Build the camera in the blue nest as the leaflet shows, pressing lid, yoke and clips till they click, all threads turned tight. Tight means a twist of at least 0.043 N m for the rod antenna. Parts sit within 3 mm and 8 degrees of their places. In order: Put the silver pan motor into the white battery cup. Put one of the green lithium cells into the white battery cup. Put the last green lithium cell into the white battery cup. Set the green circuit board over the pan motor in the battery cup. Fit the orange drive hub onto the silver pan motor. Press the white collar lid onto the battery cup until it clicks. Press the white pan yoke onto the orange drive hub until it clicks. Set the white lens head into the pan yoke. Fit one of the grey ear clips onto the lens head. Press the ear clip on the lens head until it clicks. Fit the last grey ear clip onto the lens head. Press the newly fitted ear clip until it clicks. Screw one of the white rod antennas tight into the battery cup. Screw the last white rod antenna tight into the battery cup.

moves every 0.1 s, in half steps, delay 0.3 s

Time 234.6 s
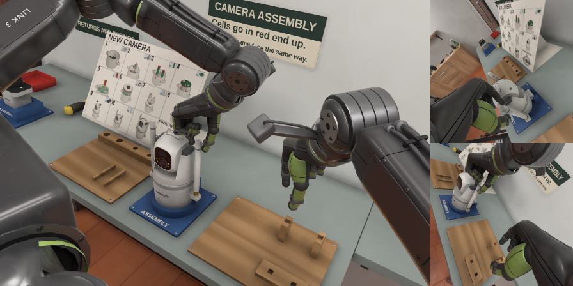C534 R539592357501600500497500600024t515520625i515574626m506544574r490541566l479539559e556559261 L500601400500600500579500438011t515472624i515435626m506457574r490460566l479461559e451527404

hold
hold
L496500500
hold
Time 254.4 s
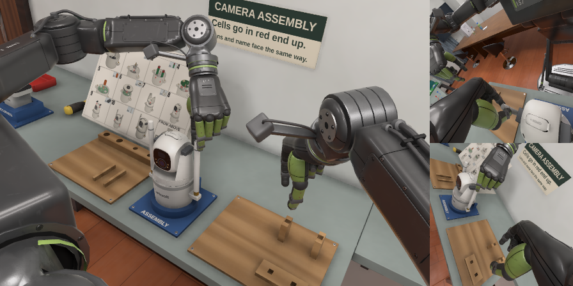C534 R539592358502600500497500600024t515520625i515574626m506544574r490541566l479539559e556559261 L500601401501600499484501599000t522463623i516442625m507455562r490457556l478458551e424561432

hold
hold
hold
Lt497483493
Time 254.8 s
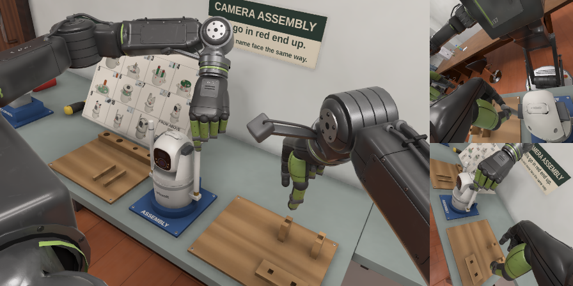C534 R539592357501600500497500600024t515520625i515574626m506544574r490541566l479539559e556559261 L500601400500600499509501600000t520463624i516442625m507455562r490457556l478458551e433561428

Lt498488496i503514495
Lt500496499i501504499
Lt501501500i500499500
Lt501503500i499497500
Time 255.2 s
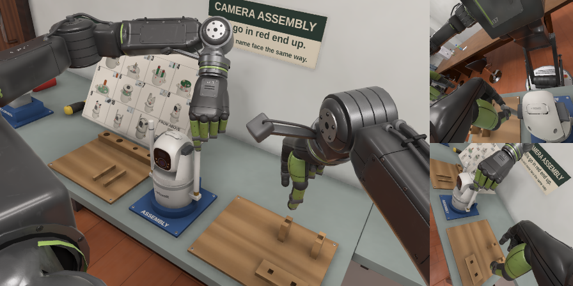C534 R539592357501600500497500600024t515520625i515574626m506544574r490541566l479539559e556559261 L500601401500600499509501600000t519464624i516442625m507455562r490457556l478458551e433561428

Lt500504500i499496500
L496500499
Lt499503500m500500502r500501502l500501501
Lt497503500i500499500m500501507r500504504l501503503
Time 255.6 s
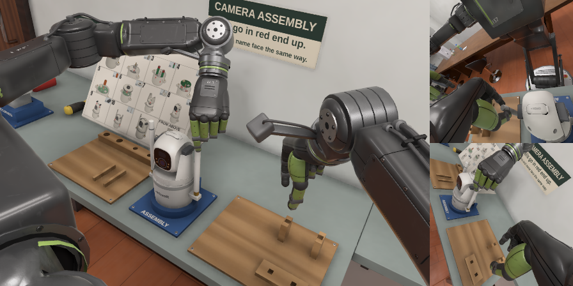C534 R539592357501600500497500600024t515520625i515574626m506544574r490541566l479539559e556559261 L500601401500600499509501600004t520466624i515439625m507455562r490457556l478458551e433561428

Li500499500m500501505r500501505l501502505
Lt497502500i500499500m500502505r500501503
L496498500500500494500m499500505r500499505l500500502
L491498501498498471500l500500502
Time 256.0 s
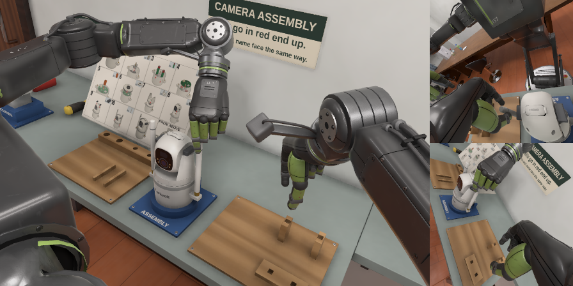C534 R539592358501600500497500600024t515520625i515574626m506544574r490541566l479539559e556559261 L500602400500600499509501600009t518470624i515436625m507456566r490459558l478460553e433561428

L485498501496496449500t499500500m500499504
L482500502496494438500r500500502l500500502
L482502502495492436500m500500502e390540519
L487502499497494437500r500501501l500500502e393542510
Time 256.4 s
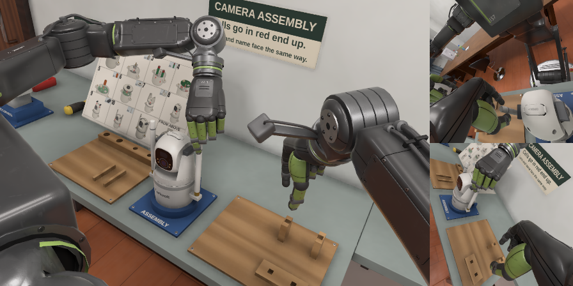C534 R539592357501600500497500600024t515520625i515574626m506544574r490541566l479539559e556559261 L500602400514599499508500600010t516471624i515435625m506457572r490459564l478461556e428562430

L490502498498494444500r500501501e409540501
L494504498498496467500e447524499
Ll501500501
hold
